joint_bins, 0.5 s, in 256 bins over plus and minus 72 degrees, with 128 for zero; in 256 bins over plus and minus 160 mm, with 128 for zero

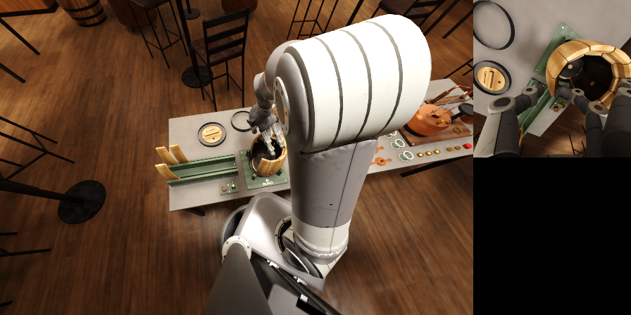R joints -68 23 -33 117 3 53 122, 418 291 271, 0 -2 -100, -36 -93 2, 28, tips 0 -27 175, 30 123 158, 0 25 178, -30 123 158. Torso joints 831. Base. Camera -7 185 918, 37 20 -91, 47 -88 0

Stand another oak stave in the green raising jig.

119 123 142 120 115 137 103 47 128 128 128 128 128 128 128 128 128 128 128 128 128 128 128 128
